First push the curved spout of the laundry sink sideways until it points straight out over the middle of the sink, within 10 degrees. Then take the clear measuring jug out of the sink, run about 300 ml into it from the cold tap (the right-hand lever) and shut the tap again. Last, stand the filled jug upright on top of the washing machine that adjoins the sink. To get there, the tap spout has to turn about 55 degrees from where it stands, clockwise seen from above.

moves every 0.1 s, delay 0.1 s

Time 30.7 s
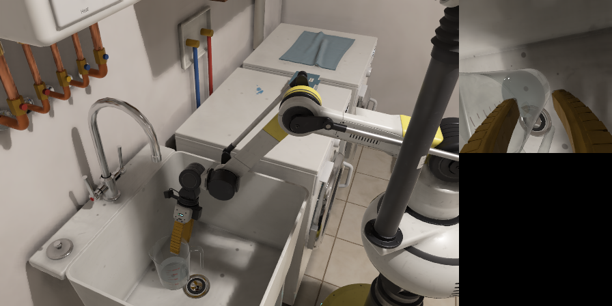C538 R456761452480593470532536588050e542630454

R500500500500500500460
R500500500500500500460
R500500500500500500471
hold
R500500500
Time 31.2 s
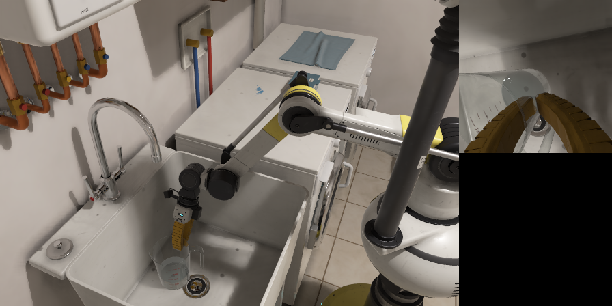C538 R456761452480593470532536588003e542630454

hold
hold
hold
R500488500498500501500
R501474501496500502500
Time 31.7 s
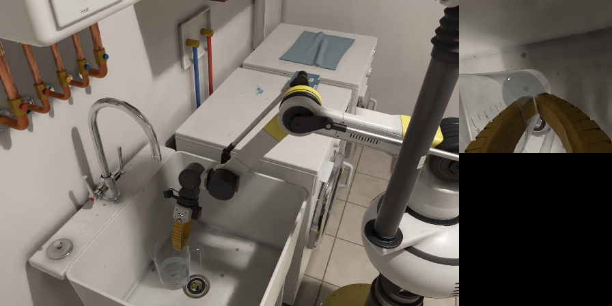C538 R456761452480593470532535588002e542630454

R504459505
R508451509497500501500
R511448513
R512450514
R509460511
